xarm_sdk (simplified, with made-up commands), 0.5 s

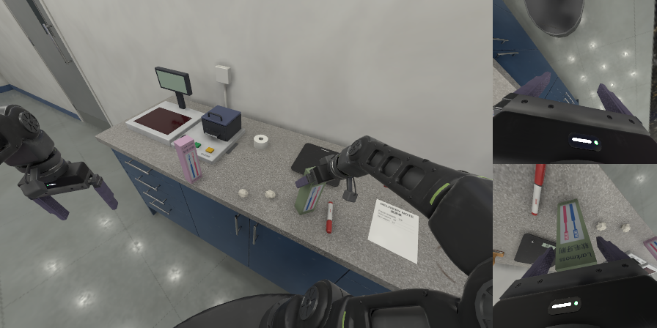R 417 -359 163, 50 2 -87, -5 100 0, 98. L 444 311 218, 0 0 -100, 0 100 0, 110. Camera 51 -22 669, 69 -19 -70, -26 -96 0
right.set_servo_cartesian([417.2, -359.4, 162.7, 180.0, 29.8, -177.3])
right.set_gripper_position(757)
left.set_servo_cartesian([444.1, 311.1, 217.9, -180.0, -0.1, 180.0])
left.set_gripper_position(850)

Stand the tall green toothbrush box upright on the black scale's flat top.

right.set_servo_cartesian([417.0, -359.1, 163.0, 180.1, 30.2, -177.3])
right.set_gripper_position(456)
left.set_servo_cartesian([444.2, 310.9, 217.9, -180.0, 0.0, 180.0])
